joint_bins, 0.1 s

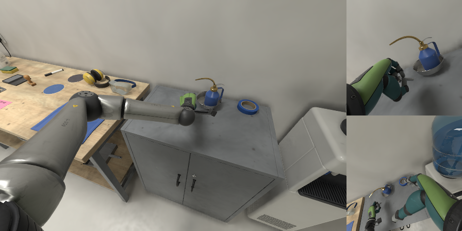R joints 71 53 -23 100 79 -90 88, 573 -273 421, 21 81 -55, 86 -42 -30, 96, tips 15 -12 123, 21 106 124, 4 106 125, -13 107 122, -28 104 102. L joints 78 32 -100 93 4 -70 110, 702 127 78, 56 -1 -83, -80 -27 -54, 0, tips 17 -39 106, 19 -59 107, 7 -45 65, -10 -42 58, -21 -41 52. Camera 127 28 556, 68 25 -69, 34 -94 0

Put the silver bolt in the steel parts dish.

128 128 128 128 128 128 128 255 128 128 128 128 128 128 128 128 128 128 128 128 128 128 128 129 124 126 113 125 139 127 1 128 127 128 128 129 127 128 128 128 128 128 128 128 128 128
